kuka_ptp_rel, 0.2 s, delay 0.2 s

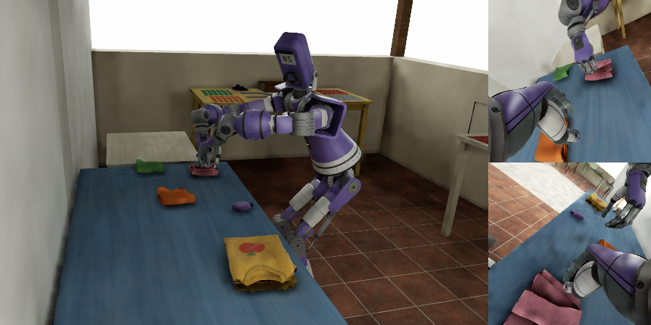R joints 101 23 -68 77 89 -77 -42, 552 -14 871, -1 -13 -99, 0 99 -13, 0, tips 15 41 123, 21 54 124, 4 57 125, -13 57 122. L joints 132 56 -107 87 118 -52 -37, 578 222 943, 0 0 -100, -53 85 0, 36, tips 14 -21 124, 21 -72 125, 4 -72 126, -13 -73 121. Torso joints 373. Base. Camera 946 1940 1560, -27 -91 -32, -96 27 5

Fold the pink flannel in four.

R: PTP_REL {A1 -0.85, A2 -0.29, A3 -0.51, A4 -0.41, A5 -1.11, A6 0.88, A7 -0.38}
R: GRIP(5.0)
R: SET_thumb({thumb_x -1.5, thumb_y -12.4, thumb_z 5.7})
R: SET_index({index_x 0.3, index_y 7.6, index_z 3.0})
R: SET_middle({middle_x 0.0, middle_y 3.0, middle_z 2.0})
L: GRIP(35.9)
